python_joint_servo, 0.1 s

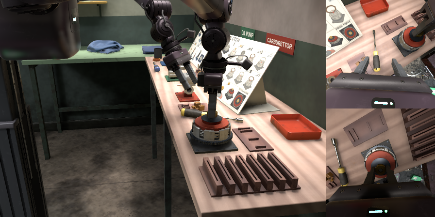R joints 98 28 -112 88 -72 7 -10, 527 -134 73, 0 0 -100, -34 -94 0, 30. L joints 97 43 -112 118 -44 -23 -59, 507 62 104, 44 -31 -84, -58 -81 0, 66. Torso joints 786. Base. Camera 284 -906 388, 12 93 -36, 99 -13 -1
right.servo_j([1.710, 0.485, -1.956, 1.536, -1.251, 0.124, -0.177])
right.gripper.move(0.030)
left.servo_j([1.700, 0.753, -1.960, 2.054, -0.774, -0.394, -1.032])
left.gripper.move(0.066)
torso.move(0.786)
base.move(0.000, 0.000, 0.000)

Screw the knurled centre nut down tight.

right.servo_j([1.711, 0.486, -1.957, 1.540, -1.248, 0.117, 0.297])
right.gripper.move(0.024)
